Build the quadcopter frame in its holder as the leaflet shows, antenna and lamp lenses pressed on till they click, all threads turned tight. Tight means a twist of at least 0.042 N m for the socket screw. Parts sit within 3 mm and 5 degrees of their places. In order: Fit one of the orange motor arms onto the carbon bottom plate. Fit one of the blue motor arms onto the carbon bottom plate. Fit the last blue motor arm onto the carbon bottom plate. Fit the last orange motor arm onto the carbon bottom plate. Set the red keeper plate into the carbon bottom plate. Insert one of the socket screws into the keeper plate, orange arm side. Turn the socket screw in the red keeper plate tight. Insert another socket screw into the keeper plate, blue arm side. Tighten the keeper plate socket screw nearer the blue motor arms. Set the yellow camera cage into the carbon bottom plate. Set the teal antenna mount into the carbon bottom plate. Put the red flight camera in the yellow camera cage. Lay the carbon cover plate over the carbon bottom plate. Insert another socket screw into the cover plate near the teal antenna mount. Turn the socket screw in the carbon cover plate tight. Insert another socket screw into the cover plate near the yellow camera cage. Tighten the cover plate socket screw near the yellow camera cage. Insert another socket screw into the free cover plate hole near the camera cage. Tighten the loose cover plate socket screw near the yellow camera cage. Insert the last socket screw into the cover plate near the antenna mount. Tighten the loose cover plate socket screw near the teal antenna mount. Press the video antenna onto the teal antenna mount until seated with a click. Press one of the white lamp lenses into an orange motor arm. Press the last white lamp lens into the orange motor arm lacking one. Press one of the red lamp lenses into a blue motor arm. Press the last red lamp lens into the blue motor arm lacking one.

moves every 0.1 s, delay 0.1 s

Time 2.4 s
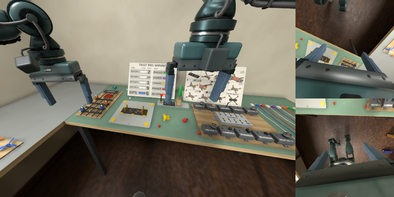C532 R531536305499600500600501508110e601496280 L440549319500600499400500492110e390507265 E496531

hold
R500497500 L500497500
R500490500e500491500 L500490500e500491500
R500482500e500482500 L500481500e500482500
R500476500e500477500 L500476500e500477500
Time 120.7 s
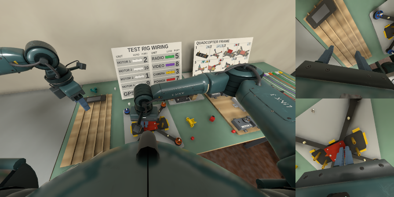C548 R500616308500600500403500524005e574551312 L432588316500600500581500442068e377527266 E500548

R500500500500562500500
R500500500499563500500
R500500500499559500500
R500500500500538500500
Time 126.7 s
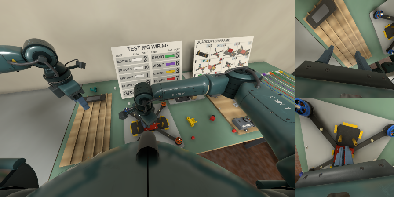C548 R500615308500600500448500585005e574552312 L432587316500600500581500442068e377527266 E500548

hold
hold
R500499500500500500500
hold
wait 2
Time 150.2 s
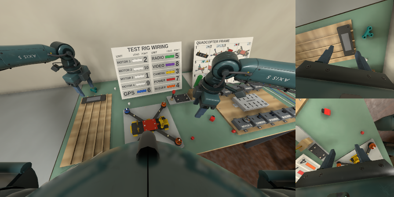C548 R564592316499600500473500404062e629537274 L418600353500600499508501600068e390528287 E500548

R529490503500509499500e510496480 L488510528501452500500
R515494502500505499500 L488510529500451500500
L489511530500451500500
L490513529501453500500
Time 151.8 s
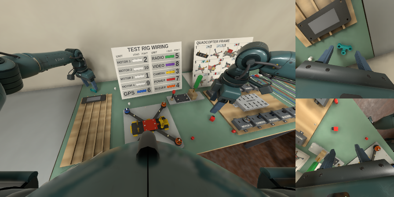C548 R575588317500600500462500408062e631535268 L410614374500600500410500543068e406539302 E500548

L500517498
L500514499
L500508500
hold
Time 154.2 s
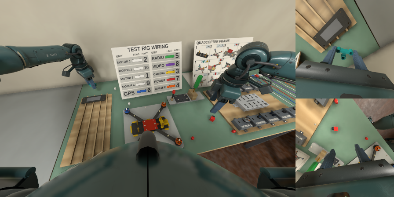C548 R575588317500600500462500408062e631535268 L417606368500600501429499571052e401532298 E500548

L536499470499551500500
R500500500 L536498470500551500500
L536498470500551500500
L536498470500551500500
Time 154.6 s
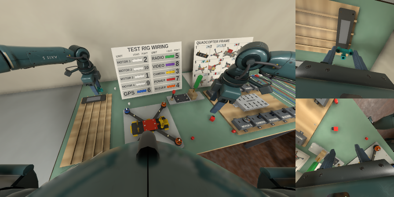C548 R575588317500600500462500408062e631535268 L431605355500600500494500600052e396528293 E500548

L536499469499551500500e500495499
L536499470499551500500
L536499470500551500500
L535499470500551500500
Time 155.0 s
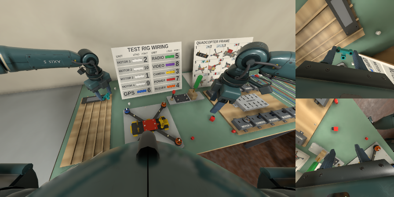C548 R575588317500600500462500408062e631535268 L446604343500600500563500578052e395527292 E500548

L535499470500551500500
L535498470500550501500e511495508
L536498470500551500500e515494510
L536498470500551500500
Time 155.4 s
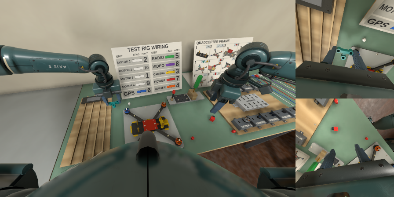C548 R575588317500600500462500408062e632536268 L461604330500600501599500515052e398526294 E500548

L536499470499550500500
L536499470499551500500
L536499470500552500500
L536498470500552500500e526496514
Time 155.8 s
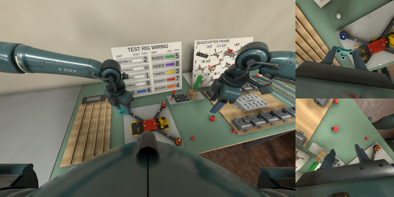C548 R575588317500600500462500408062e631535268 L476603318500600500584500445052e405525299 E500548

L535499470500550500500
L532501473500545500500
L523509480500533500500
L512516489499518500500
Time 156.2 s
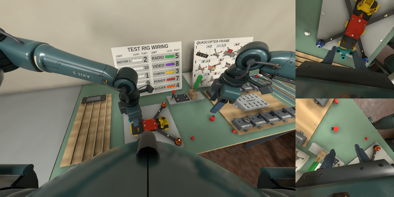C548 R575588317500600500462500408062e631535268 L490603306500600501530501405052e417524305 E500548

L504514497
L501506500500502500500
L500500500
hold
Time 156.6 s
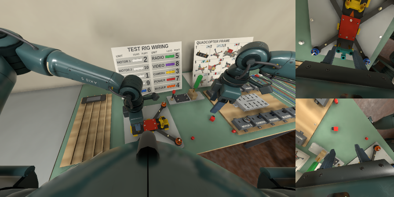C548 R575588317500600500462500408062e631535268 L492607305500600500520500402052e421527307 E500548

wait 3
L500501501
L500503501
L500505500
L500505500
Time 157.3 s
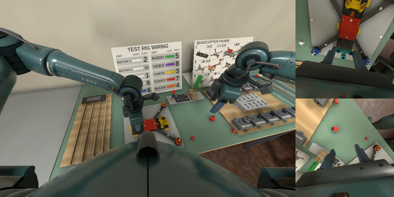C548 R575588317500600500462500408062e631535268 L491608305500600500520500402052e421527307 E500548

L499506500
L499506500
L500506500
L500506500
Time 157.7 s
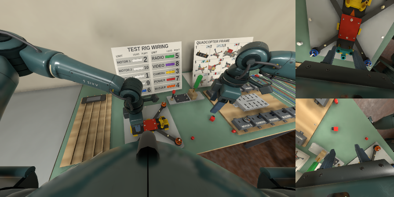C548 R575588317500600500462500408062e631535268 L491610305500600500520500402052e421528308 E500548

L500506500
L500506500
L500506500
L500506500
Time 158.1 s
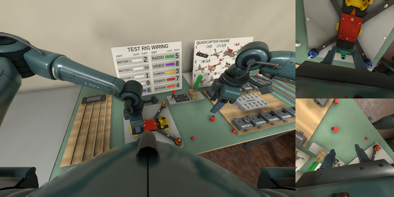C548 R575588317500600500462500408062e631535268 L491613305500600500520500402052e421530308 E500548

L500506500
L500506500
L500506500
L500506500
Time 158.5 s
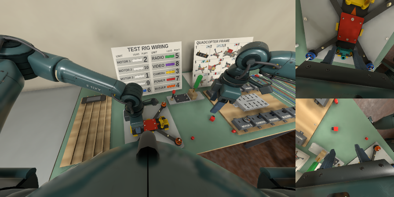C548 R575588317500600500462500408062e631535268 L491615305500600500520500402052e422531308 E500548

L500506500
L500506500
L501505500
L501503500
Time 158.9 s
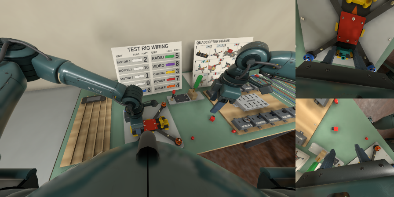C548 R575588317500600500462500408062e631535268 L491617305500600500520500402052e422533309 E500548

L500500500
hold
hold
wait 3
R504505501500490500474 L500500500500501500510
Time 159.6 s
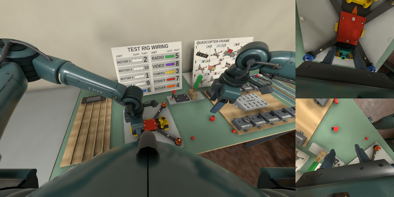C548 R575588317500600500462500408062e631535268 L491618305500600500520500402052e422533309 E500548

R510512501500478500500 L500499500
R515519502500466500500 L500493500
R518522502500458500500 L500486500
R520524502500454500500 L499478500500499500500
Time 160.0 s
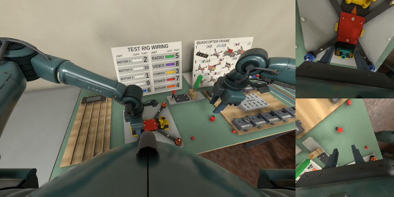C548 R579593318500600500497500400038e633537266 L491616305500600500520500402062e422533309 E500548

R521525502500452500500 L496472501500498500500
R520525503500452500500 L482468504500493500500
R518523503500456500500 L466469507500488500500
R513520502500467500500 L453475509500484500500
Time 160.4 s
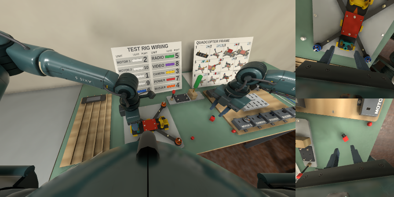C548 R587604319500600500559500419036e634541261 L486604306500600500526500403062e417527306 E500548

R509517501500479500500e501500498 L446482510500481500500e450491466
R504510500500490499500 L444486511500480500500
L444486512500480500500
L444486511499481500500
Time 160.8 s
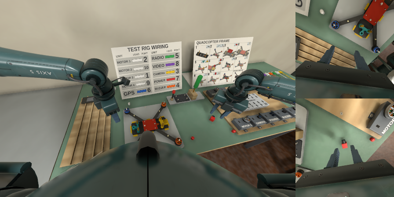C548 R591609319500600500578500438036e635541260 L464596310501600501551500414062e396523292 E500548

R500500500 L445486511499481501500
L446486511500481501500
L450486510500482501500
L460489508500486500500e484504472
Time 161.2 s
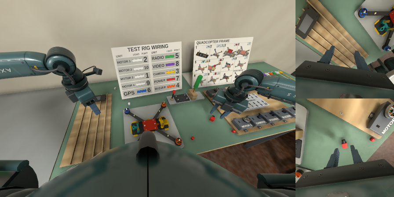C548 R591609319500600500578500438036e635541260 L442591314500600500572500431062e381526275 E500548

L472493505500490500500e491500481
L486497503e496500491
L495499501
L500500501500500501500
